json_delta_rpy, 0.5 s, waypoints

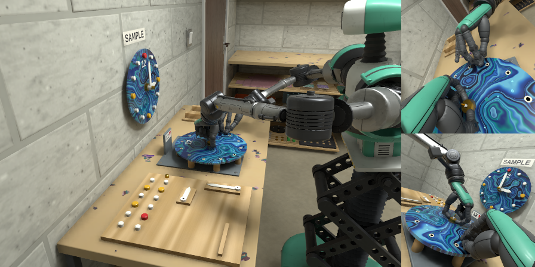R 512 14 58, 24 60 -76, 63 51 59, 0, tips 15 42 123, 22 49 125, 4 49 125, -12 50 122, -28 90 109. L 552 116 41, 0 1 -100, -39 92 1, 10, tips 19 -29 107, 18 -63 108, 7 -45 62, -10 -43 56, -22 -42 51. Base. Camera 349 1050 528, 23 -88 -42, -97 -25 0

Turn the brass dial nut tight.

{"right": {"position": {"x": 0.5, "y": -0.4, "z": -5.5}, "rotation": {"roll": -0.2, "pitch": 0.6, "yaw": -0.2}, "thumb": {"thumb_x": 0.8, "thumb_y": 5.2, "thumb_z": -2.0}, "index": {"index_x": -1.1, "index_y": -5.8, "index_z": -2.3}, "middle": {"middle_x": 0.2, "middle_y": -2.1, "middle_z": -0.9}, "ring": {"ring_x": -0.6, "ring_y": -1.2, "ring_z": -0.7}, "little": {"little_x": 0.3, "little_y": -0.1, "little_z": 0.1}}, "left": {"position": {"x": 1.1, "y": -0.2, "z": -1.4}, "rotation": {"roll": -1.2, "pitch": 0.5, "yaw": -59.8}, "grip": 0.00, "thumb": {"thumb_x": -1.3, "thumb_y": -9.1, "thumb_z": -3.9}, "index": {"index_x": 1.9, "index_y": 10.6, "index_z": -4.6}, "middle": {"middle_x": 0.0, "middle_y": 0.0, "middle_z": -0.1}, "ring": {"ring_x": -0.1, "ring_y": -0.3, "ring_z": -0.2}, "little": {"little_x": 0.7, "little_y": 0.9, "little_z": 0.8}}, "base": {"forward": 0.1, "left": 0.0, "turn_left": 0.0}}
